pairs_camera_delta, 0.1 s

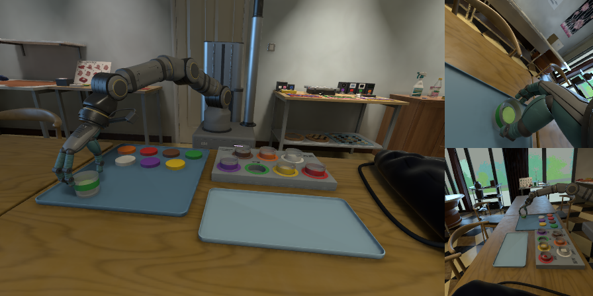R -317 60 488, -4 93 36, -44 30 -84, 56, tips 13 5 105, 20 74 106, 5 72 105. Base. Camera 299, 4 -93 -36

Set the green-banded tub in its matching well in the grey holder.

position x=-1 y=+17 z=+6 grip=-12 thumb thumb_x=+0 thumb_y=+6 thumb_z=+0 index index_x=+0 index_y=-8 index_z=-1 middle middle_x=+0 middle_y=-5 middle_z=+0 | base forward=+0 left=+0 turn_left=+0.0
